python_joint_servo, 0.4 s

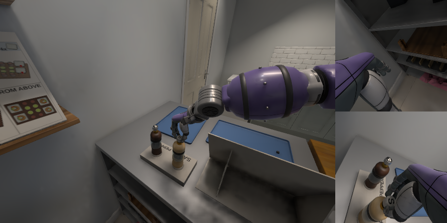R joints 132 41 -122 110 76 -43 50, 507 -95 1101, 0 0 -100, 89 45 -1, 18, tips 14 30 123, 24 63 125, 6 64 125, -10 41 58. L joints -7 5 -7 91 -22 -37 40, 303 200 654, 0 -1 -100, -96 -30 0, 96, tips 15 12 123, 21 -106 124, 4 -106 125, -13 -107 122. Torso joints 508. Base. Head -6 29. Camera 129 -9 1430, 87 -9 -48, -10 -100 0
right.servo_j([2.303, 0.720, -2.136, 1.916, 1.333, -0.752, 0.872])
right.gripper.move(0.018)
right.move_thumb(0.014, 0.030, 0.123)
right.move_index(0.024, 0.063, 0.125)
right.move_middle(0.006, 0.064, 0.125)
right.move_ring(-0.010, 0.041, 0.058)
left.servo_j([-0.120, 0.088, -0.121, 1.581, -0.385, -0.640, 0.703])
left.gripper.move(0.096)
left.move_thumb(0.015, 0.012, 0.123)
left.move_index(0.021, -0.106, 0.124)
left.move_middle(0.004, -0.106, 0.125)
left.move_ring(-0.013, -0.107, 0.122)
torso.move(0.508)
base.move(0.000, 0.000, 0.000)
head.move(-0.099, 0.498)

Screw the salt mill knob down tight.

right.servo_j([2.285, 0.500, -2.078, 1.908, 1.211, -1.302, 1.842])
right.gripper.move(0.003)
right.move_thumb(0.017, 0.043, 0.119)
right.move_index(0.022, 0.056, 0.123)
right.move_middle(0.006, 0.058, 0.123)
right.move_ring(-0.010, 0.043, 0.056)
left.servo_j([-0.120, 0.089, -0.121, 1.587, -0.384, -0.643, 0.702])
head.move(-0.097, 0.496)
